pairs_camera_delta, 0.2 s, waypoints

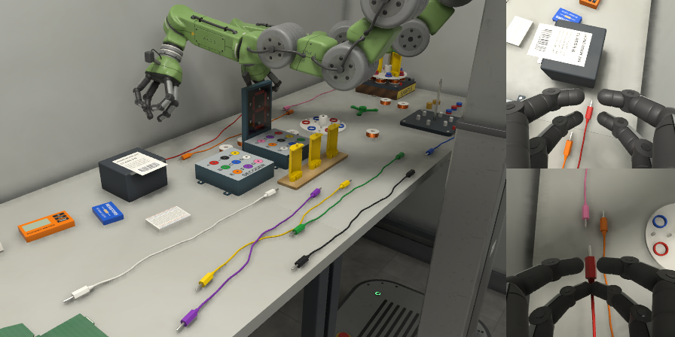R 44 -248 1593, 34 58 74, 76 29 -58, 12, tips 18 -14 131, 18 14 130, -18 6 143, -18 -6 143. L -261 -143 1239, -28 95 -10, -88 -22 42, 12, tips 18 14 131, 18 -14 130, -18 -16 146, -18 16 147. Base. Camera 560, 0 -90 -43

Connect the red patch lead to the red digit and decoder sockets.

R: position x=-3 y=-32 z=-19 rotation rx=-3.5 ry=-1.0 rz=+2.2 thumb thumb_x=+0 thumb_y=+0 thumb_z=-1 index index_x=+0 index_y=+0 index_z=+0 middle middle_x=+0 middle_y=-12 middle_z=-6 ring ring_x=+0 ring_y=+12 ring_z=-6 | L: position x=-2 y=+6 z=+2 rotation rx=-6.0 ry=+1.0 rz=+4.9 grip=+1 thumb thumb_x=+0 thumb_y=+1 thumb_z=-1 index index_x=+0 index_y=+0 index_z=+0 middle middle_x=+0 middle_y=+0 middle_z=+0 ring ring_x=+0 ring_y=+0 ring_z=+0 | base forward=+0 left=+0 turn_left=+0.0
